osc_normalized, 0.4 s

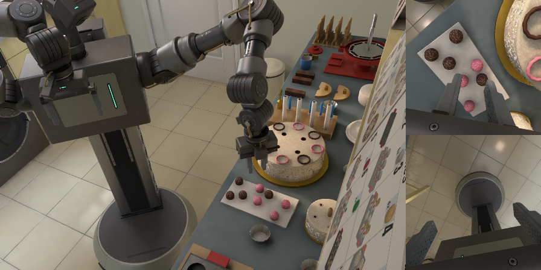R 317 0 1202, 0 0 -100, 0 -100 0, 110. L 436 466 958, 0 0 -100, 1 100 0, 33. Base. Camera 1135 226 1758, -74 10 -66, 22 97 -10

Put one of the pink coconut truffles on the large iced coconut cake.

[0.000, 0.000, 0.000, 0.000, 0.000, 0.000, -1.00, 0.015, 0.041, -0.291, 0.000, 0.000, 0.000, 0.40, 0.000, 0.000, 0.000]
